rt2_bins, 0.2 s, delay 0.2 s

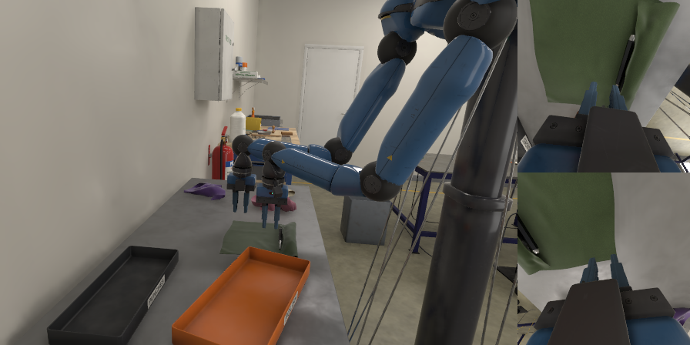R 546 -189 61, 0 0 -100, 100 -3 0, 26. L 439 -64 65, 0 0 -100, -100 2 0, 26. Base. Camera 442 892 469, 4 -97 -24, -100 -6 5

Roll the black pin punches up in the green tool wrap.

0 132 134 122 128 128 128 184 157 136 123 128 128 128 184 128 128 128
